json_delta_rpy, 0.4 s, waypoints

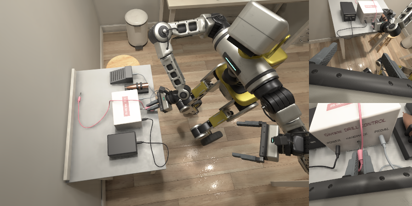R 476 -56 48, 79 -22 -57, -26 -96 0, 13. L 271 284 279, 57 -55 -61, -68 -73 2, 110. Base. Camera 630 281 903, -20 -37 -91, -91 42 3

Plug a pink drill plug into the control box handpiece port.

{"right": {"position": {"x": 5.7, "y": -1.2, "z": 0.2}, "rotation": {"roll": 0.1, "pitch": -0.1, "yaw": 0.0}, "grip": 0.00}, "base": {"forward": 0.2, "left": 0.0, "turn_left": 0.0}}
